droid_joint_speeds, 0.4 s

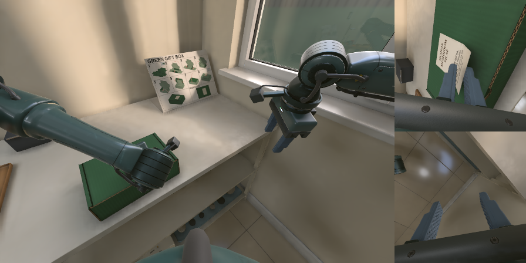R joints 111 54 -98 118 -85 87 -28, 431 -211 198, 21 0 -98, 98 2 21, 60. L joints 104 27 -118 131 -125 104 53, 415 177 108, 59 46 -67, -53 -41 -75, 13. Torso joints 338. Base. Head 0 39. Camera 115 0 477, 78 0 -63, 0 -100 0

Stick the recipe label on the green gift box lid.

[0.00, 0.01, 0.00, 0.00, 0.00, 0.00, 0.00, 0.46, 0.09, -0.13, -0.03, 0.04, 0.16, -0.02, 0.15, 0.88, 0.001, 0.000, 0.000, 0.000, 0.00, 0.00]
